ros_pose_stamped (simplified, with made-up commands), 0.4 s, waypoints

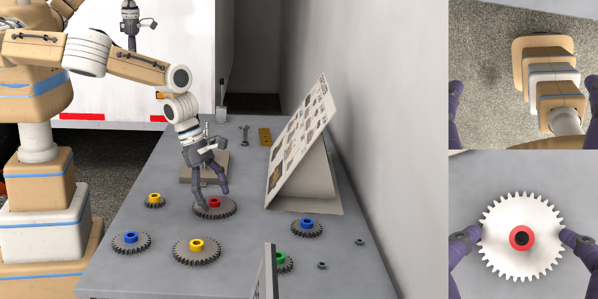R 532 -457 34, 33 -23 -92, -56 -83 0, 83, tips 0 -53 146, 0 46 146. L 314 147 254, 0 0 -100, 0 -100 0, 126, tips 0 75 146, 0 -74 147. Base. Camera 427 -1492 562, 11 93 -36, 99 -12 1
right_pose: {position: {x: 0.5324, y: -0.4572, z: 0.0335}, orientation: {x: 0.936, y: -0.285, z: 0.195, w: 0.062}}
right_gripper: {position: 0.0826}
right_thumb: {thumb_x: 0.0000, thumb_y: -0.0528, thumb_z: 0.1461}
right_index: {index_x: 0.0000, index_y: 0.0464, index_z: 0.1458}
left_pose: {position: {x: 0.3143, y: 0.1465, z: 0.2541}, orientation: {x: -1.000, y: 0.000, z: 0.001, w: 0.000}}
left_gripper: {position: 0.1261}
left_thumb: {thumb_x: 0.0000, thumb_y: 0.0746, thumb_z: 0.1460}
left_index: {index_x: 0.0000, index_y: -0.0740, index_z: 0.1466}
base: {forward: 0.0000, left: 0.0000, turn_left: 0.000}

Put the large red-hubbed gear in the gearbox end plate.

right_pose: {position: {x: 0.5341, y: -0.4574, z: 0.0335}, orientation: {x: 0.939, y: -0.286, z: 0.185, w: 0.055}}
right_gripper: {position: 0.0566}
right_thumb: {thumb_x: 0.0000, thumb_y: -0.0406, thumb_z: 0.1399}
right_index: {index_x: 0.0000, index_y: 0.0329, index_z: 0.1313}
left_pose: {position: {x: 0.3145, y: 0.1463, z: 0.2541}, orientation: {x: -1.000, y: -0.001, z: 0.000, w: 0.000}}
